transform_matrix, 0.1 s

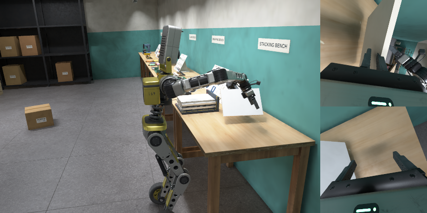R 625 -162 175, 44 -13 -89, -16 -99 6, 107. L 611 76 201, 27 -76 -59, -3 -62 79, 16. Base. Camera -162 -1706 700, 9 95 -30, 99 -10 -4
right matrix: 0.883 -0.157 0.443 0.625 -0.111 -0.986 -0.128 -0.162 0.457 0.063 -0.887 0.175; gripper: 0.107
left matrix: 0.962 -0.034 0.269 0.611 0.192 -0.615 -0.765 0.076 0.192 0.788 -0.586 0.201; gripper: 0.016
base: 0.000 0.000 0.000

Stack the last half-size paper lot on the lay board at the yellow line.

right matrix: 0.884 -0.157 0.441 0.620 -0.105 -0.985 -0.141 -0.167 0.457 0.078 -0.886 0.189
left matrix: 0.961 -0.038 0.273 0.594 0.196 -0.600 -0.775 0.113 0.194 0.799 -0.569 0.233; gripper: 0.000
